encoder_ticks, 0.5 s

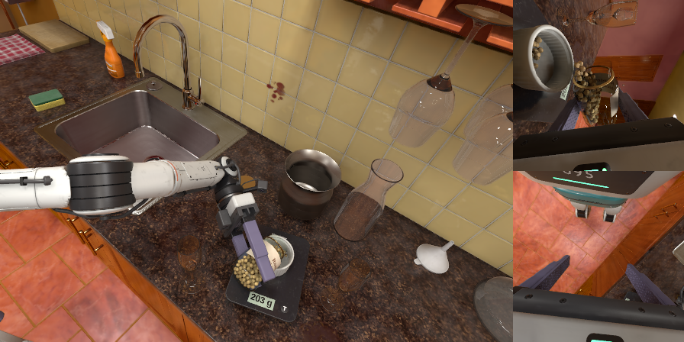R joints 132 4 -86 89 -48 97 -91, 300 54 304, 0 0 -100, 0 100 0, 128. L joints 97 9 135 63 119 105 -35, 620 290 106, 47 -85 -23, 22 -14 96, 70. Torso joints 371. Camera 565 48 677, 3 69 -73, 99 9 12
3550,2092,1073,3055,1503,3149,1012,128,3155,2152,3579,2761,3401,3246,1650,70,371

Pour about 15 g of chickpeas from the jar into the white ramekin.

3551,2092,1074,3054,1503,3150,1012,128,3116,2228,3638,2626,3413,3278,1903,66,370
